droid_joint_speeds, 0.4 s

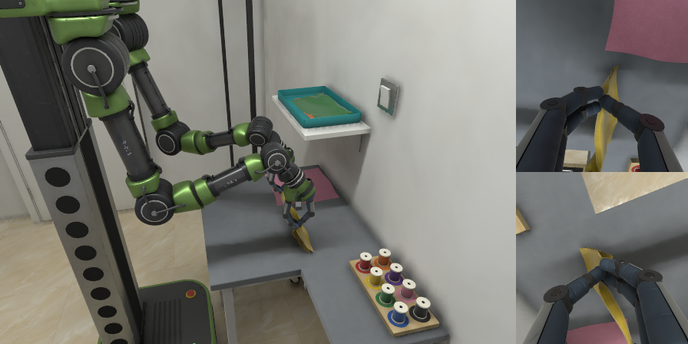R joints 1 3 109 -9 -73 -167, 539 -246 118, 0 0 -100, -97 25 0, 0, tips 0 -4 144, 12 6 145, -12 8 147. L joints -34 15 93 -22 -75 -146, 541 -45 119, 0 0 -100, 100 0 0, 0, tips 0 5 143, 12 -7 145, -12 -7 145. Torso joints 658. Base. Camera 263 -1042 777, 17 85 -50, 98 -21 -3

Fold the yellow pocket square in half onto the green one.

[-0.01, -0.02, 0.23, 0.02, -0.21, -0.03, 1.00, 0.000, 0.000, 0.000, 0.000, 0.000, 0.000, 0.000, 0.000, 0.000, -0.03, -0.01, 0.23, 0.00, -0.21, -0.06, 1.00, 0.000, 0.000, 0.000, 0.000, 0.000, 0.000, 0.000, 0.000, 0.000, 0.000, 0.000, 0.000, 0.000]
